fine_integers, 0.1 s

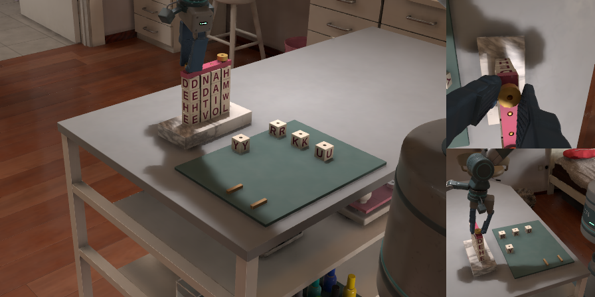R 734 87 185, 18 -3 -98, 97 -18 19, 24. Base. Camera -387 827 679, 70 -53 -47, -59 -81 2
73380,8737,18461,23022,19124,1839,2408,0,0,0

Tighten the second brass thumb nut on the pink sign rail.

73284,8226,18413,26546,13158,1343,1402,-12,-2,-1
